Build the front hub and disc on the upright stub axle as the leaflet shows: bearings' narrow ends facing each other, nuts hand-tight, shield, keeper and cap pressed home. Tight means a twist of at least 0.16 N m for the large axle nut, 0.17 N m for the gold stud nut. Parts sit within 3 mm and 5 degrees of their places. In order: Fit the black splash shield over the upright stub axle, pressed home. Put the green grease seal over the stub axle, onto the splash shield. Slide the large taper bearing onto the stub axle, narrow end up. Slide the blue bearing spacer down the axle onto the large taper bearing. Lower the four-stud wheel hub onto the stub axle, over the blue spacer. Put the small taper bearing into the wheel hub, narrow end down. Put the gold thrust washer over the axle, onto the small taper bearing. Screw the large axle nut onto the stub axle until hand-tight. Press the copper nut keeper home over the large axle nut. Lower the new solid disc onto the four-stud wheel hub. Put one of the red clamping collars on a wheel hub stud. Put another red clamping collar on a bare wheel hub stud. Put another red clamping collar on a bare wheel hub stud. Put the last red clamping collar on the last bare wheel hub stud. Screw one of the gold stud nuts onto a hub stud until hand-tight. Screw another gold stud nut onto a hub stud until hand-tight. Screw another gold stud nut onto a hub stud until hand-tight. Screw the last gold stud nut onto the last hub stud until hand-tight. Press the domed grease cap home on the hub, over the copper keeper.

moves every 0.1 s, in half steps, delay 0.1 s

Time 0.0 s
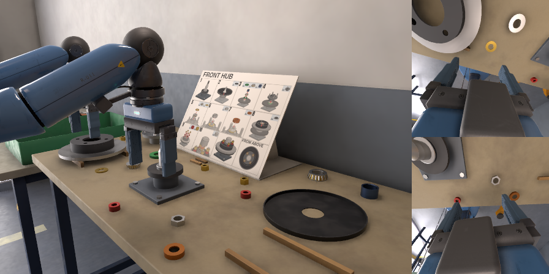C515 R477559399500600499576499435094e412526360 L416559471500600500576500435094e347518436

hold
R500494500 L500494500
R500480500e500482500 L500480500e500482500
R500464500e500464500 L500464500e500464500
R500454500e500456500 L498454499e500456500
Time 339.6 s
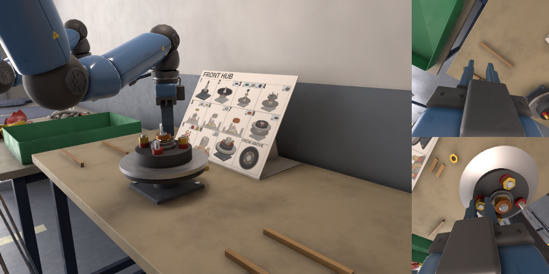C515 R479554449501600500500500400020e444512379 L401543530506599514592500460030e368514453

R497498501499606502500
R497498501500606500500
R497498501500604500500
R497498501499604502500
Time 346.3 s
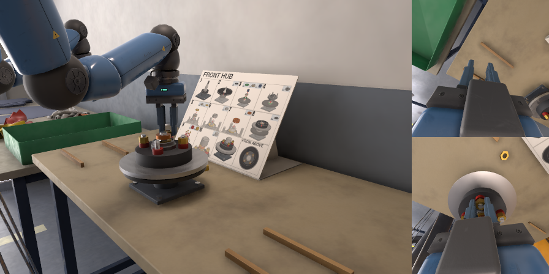C515 R479554449500600500599500484020e445512379 L401543530506599514592500460030e368514453

R499498497500606500500
R499498497497606501500
R499498497497606501500
R499498497500606500500
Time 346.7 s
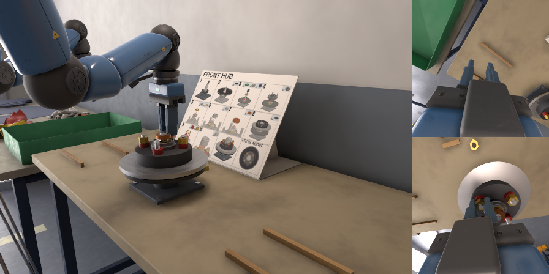C515 R479555449500600500556500417020e445512379 L401543530506599514592500460030e368514453

R499498497498604499500
R499498497497604501500
R498498499500606500500
R498498499498606499500
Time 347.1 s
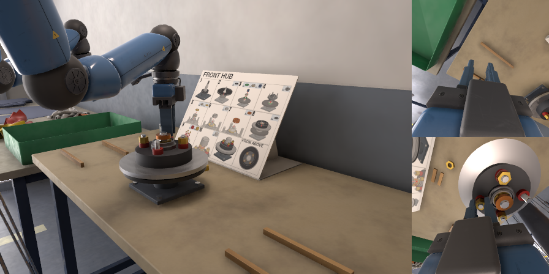C515 R479555449501600500470500405020e444512379 L401543530506599514592500460030e368514453

R498498499499604502500
R498498499499604502500
R498498499497606501500
R498496499497606501500
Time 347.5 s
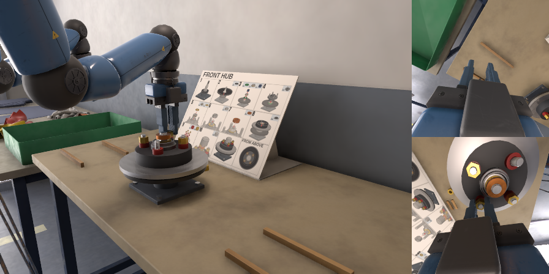C515 R479555449501600500410500456020e444512379 L401543530506599514592500460030e368514453

R498496499500606500500
R498496499500598500510
R500496500499560502500
R500496500500520500500
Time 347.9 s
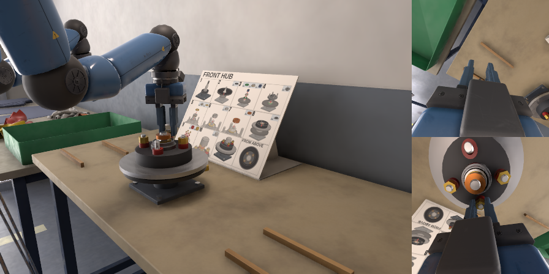C515 R479555449500600499402500520020e445512379 L401543530506599514592500460030e368514453

hold
hold
hold
hold
hold
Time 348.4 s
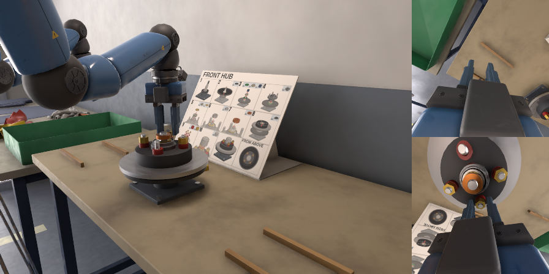C515 R479554449501600500402501521030e445512379 L401543530506599514592500460030e368514453

R498500499500456500500
R498500499500412500500
R500500500500396500500
R500500500500394500500
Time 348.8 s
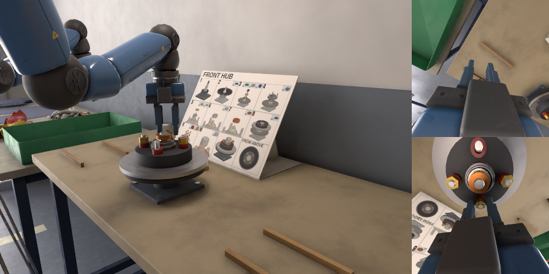C515 R479554449501600500401500488030e444512379 L401543530506599514592500460030e368514453

R500500500500394500500
R500500500500396500500
R501498498500396500500
R501498498500394500500
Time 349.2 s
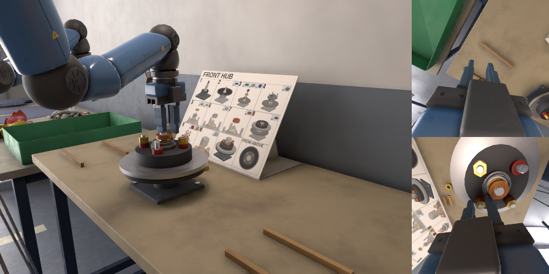C515 R479554449501600499448500415030e444512379 L401543530506599514592500460030e368514453

R498500499499394502500
R498500499499396502500
R500500500502396501500
R500500500502394501500
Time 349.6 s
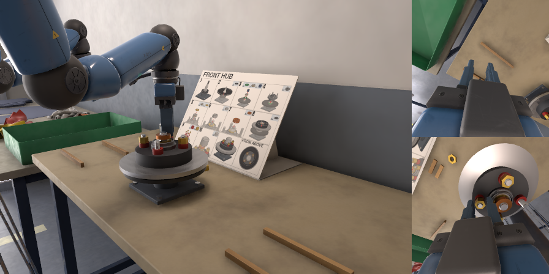C515 R479554449500600499516499401030e445512379 L401543530506599514592500460030e368514453

R500498500500394500500
R500498500500394500500
R500500500500396500500
R500500500500396500500
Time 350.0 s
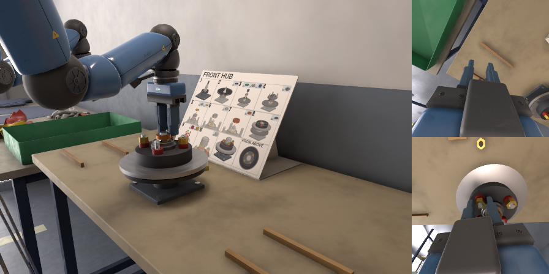C515 R479554449500600500588500452030e445512379 L401543530506599514592500460030e368514453

R500500500500394500500
R500500500502394501500
R500498500502396501500
R499498497500396500500
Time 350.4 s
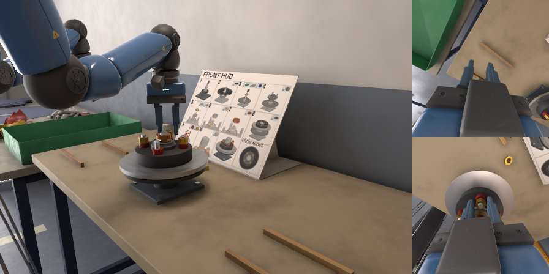C515 R479554449500600500595500530030e445512379 L401543530506599514592500460030e368514453

R498500499501394498500
R500500500500394500500
R500500500500396500500
R500500500502396501500
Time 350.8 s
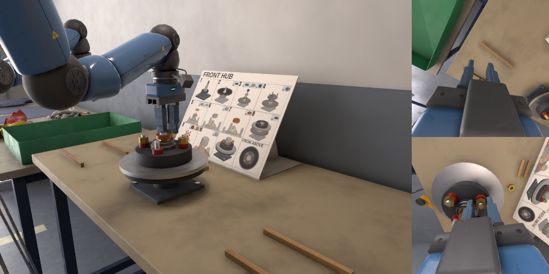C515 R479554449500600499545501589030e445512379 L401543530506599514592500460030e368514453

R500500500502396501500
R501498498500402500500
R500498500500438500500
hold
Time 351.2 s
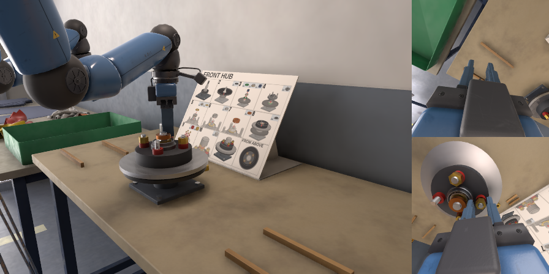C515 R479554449500600499479501598030e445512379 L401543530506599514592500460030e368514453

hold
R501500498500500500470
hold
hold
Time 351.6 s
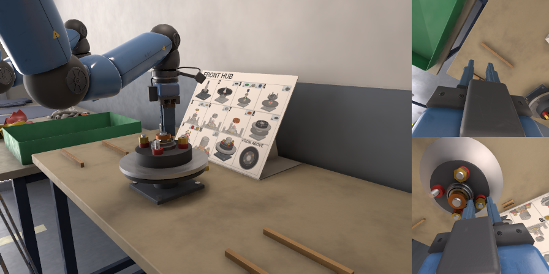C515 R479554449500600499469501595030e445512379 L401543530506599514592500460030e368514453

hold
hold
hold
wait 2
R498500499500544500500
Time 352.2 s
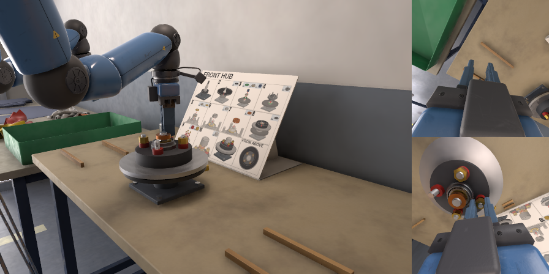C515 R479554449500600499469501595020e445512379 L401543530506599514592500460030e368514453

R498500499500590500500
R499500497500604500500
R499500497498604499500
R499500497498606499500
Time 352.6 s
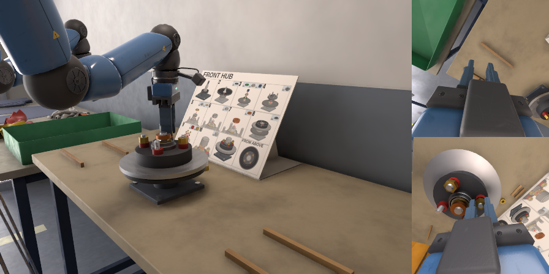C515 R479554449500600500522500598020e445512379 L401543530506599514592500460030e368514453

R499500497498606499500
R499500497498606499500
R499498497498604499500
R499498497497606501500
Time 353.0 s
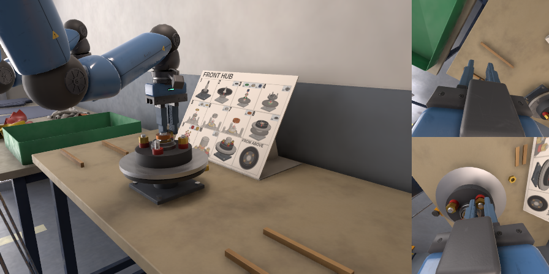C515 R479554449500600500591500542020e444512379 L401543530506599514592500460030e368514453

R499498497497606501500
R498498499497606501500
R498498499497606501500
R499498497499604502500
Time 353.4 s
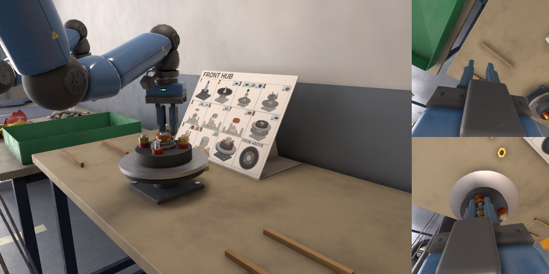C515 R479554449500600500593500464020e444512379 L401543530506599514592500460030e368514453

R499498497500604500500
R498498499498606499500
R499498497499606502500
R499498497499604502500
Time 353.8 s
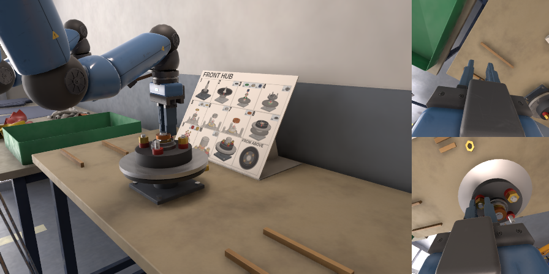C515 R479554449501600500548499412020e444512379 L401543530506599514592500460030e368514453

R499498497498606499500
R498498499498606499500
R499498497499604502500
R499498497499606502500
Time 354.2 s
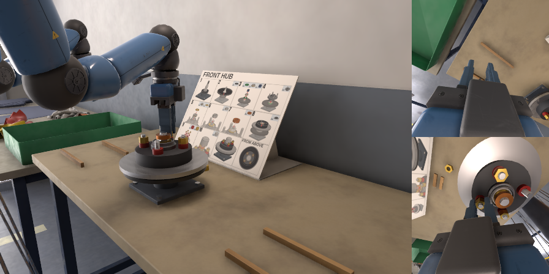C515 R479555449501600500470500405020e444512379 L401543530506599514592500460030e368514453

R499498497497606501500
R499498497498606499500
R499498497498606499500
R499498497499604502500
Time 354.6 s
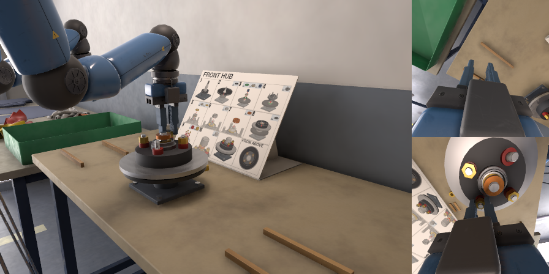C515 R479555449501600500410501456020e444512379 L401543530506599514592500460030e368514453

R499498497499598502510
R499498497497562501500
hold
hold
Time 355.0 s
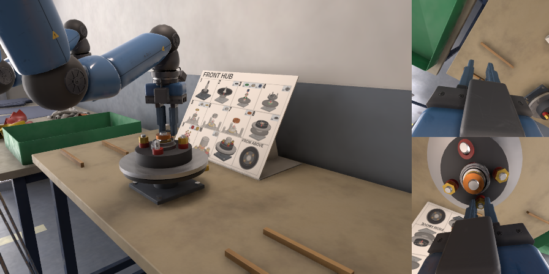C515 R479555449500600499402501522023e444512379 L401543530506599514592500460030e368514453

R500498500
R500498500500500500500
hold
hold
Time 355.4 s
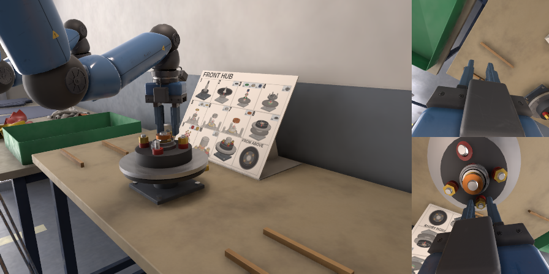C515 R479554449500600499402500522030e445512379 L401543530506599514592500460030e368514453

hold
R500500500
R500500500500476500500
R500500500500432500500
R500500500500404500500
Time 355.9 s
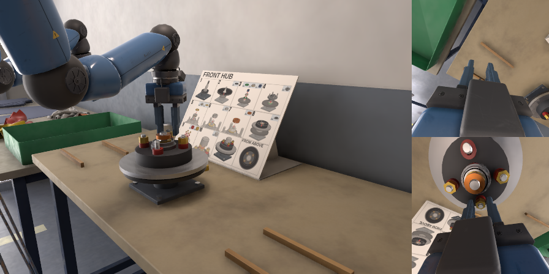C515 R479554449500600499400500498030e445512379 L401543530506599514592500460030e368514453

R500498500502396501500
R500498500502394501500
R500500500500394500500
R500500500500396500500
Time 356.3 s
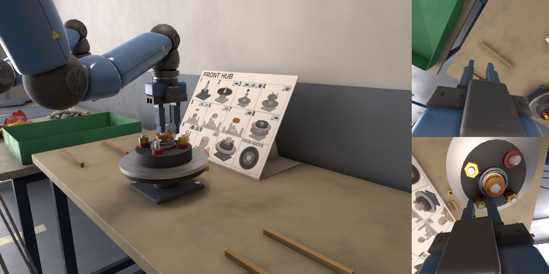C515 R479554449500600499432500426030e445512379 L401543530506599514592500460030e368514453

R500500500500396500500
R498500499500394500500
R498500499502394501500
R500498500502396501500
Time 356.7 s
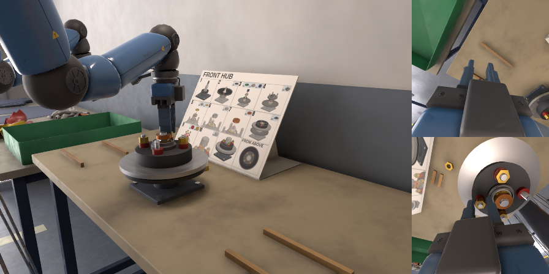C515 R479554449500600500506500400030e444512379 L401543530506599514592500460030e368514453

R501498498500396500500
R500498500500394500500
R500500500500394500500
R500500500500396500500
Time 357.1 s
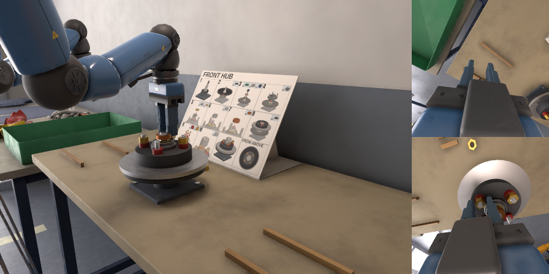C515 R479554449500600500576500435030e445512379 L401543530506599514592500460030e368514453

R500500500500394500500
R500500500500394500500
R500500500500396500500
R500498500502396501500
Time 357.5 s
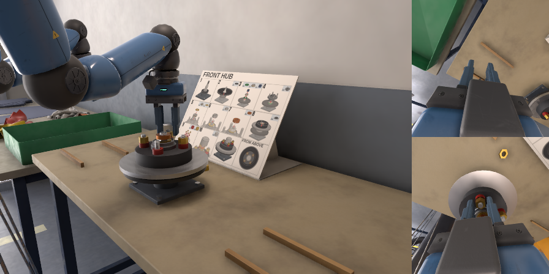C515 R479554449500600499600500509030e445512379 L401543530506599514592500460030e368514453

R498498499502394501500
R499500497500394500500
R500500500500396500500
R500500500500396500500
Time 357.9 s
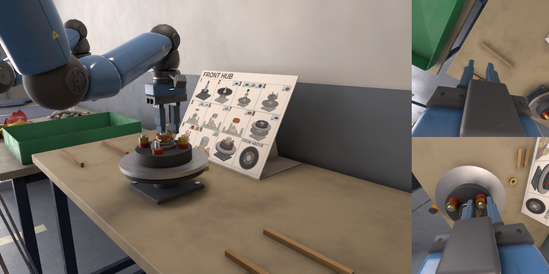C515 R479554449500600499562501578030e445512379 L401543530506599514592500460030e368514453

R500500500500394500500
R500500500502394501500
R500498500502394501500
R501498498501420498500
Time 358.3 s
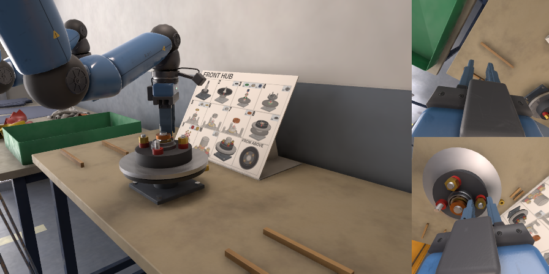C515 R479554449499600499496501600030e445512380 L401543530506599514592500460030e368514453

R500500500501462498500
R498500499
hold
R500500500500500500470
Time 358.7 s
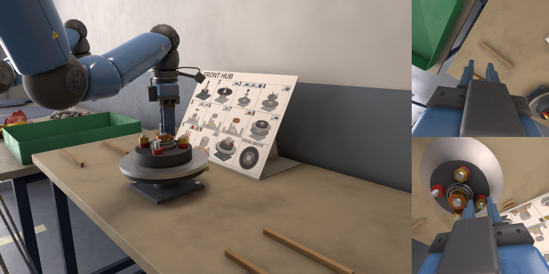C515 R479554449500600499469501595030e444512379 L401543530506599514592500460030e368514453

hold
hold
hold
hold
hold
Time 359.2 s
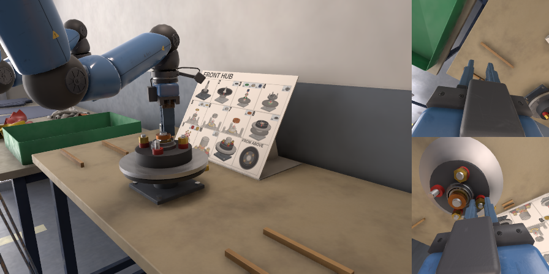C515 R479554449500600499469501595020e445512379 L401543530506599514592500460030e368514453

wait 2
R501498498500544500500
R501498498500590500500
R501498498500604500500
R501498498500604500500
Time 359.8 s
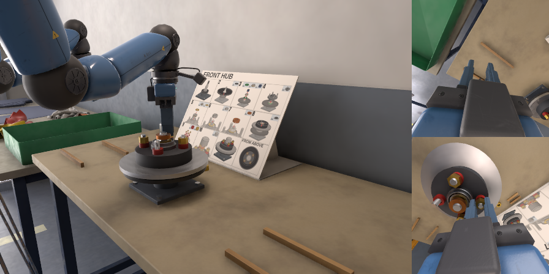C515 R479554449500600500512500599020e444512379 L401543530506599514592500460030e368514453

R501498498499604502500
R501498498499604502500
R499498497498602499500
R499498497498604499500
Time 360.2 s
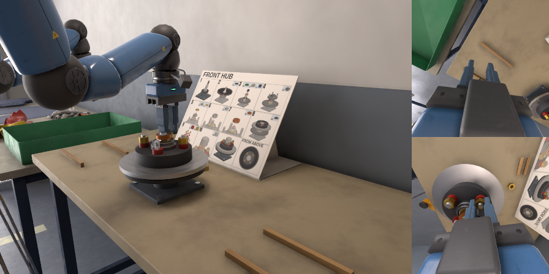C515 R479554449500600500573500568020e445512379 L401543530506599514592500460030e368514453

R499498497497604501500
R499498497497604501500
R499498497497604501500
R499498497499604502500
